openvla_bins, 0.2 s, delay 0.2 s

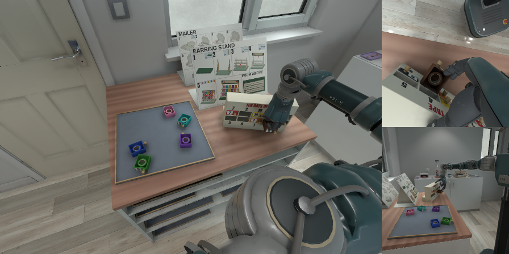R 330 -56 679, 8 -3 100, -9 100 4, 90, tips 15 -6 124, 24 99 125, 6 99 125, -10 40 66, -21 39 60. Base. Head -50 48. Camera 1421, 0 -67 -74

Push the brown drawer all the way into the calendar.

128 135 131 137 129 127 226 129 129 128 128 128 128 128 128 128 128 128 128 128 128 128 128 128 128 128 128
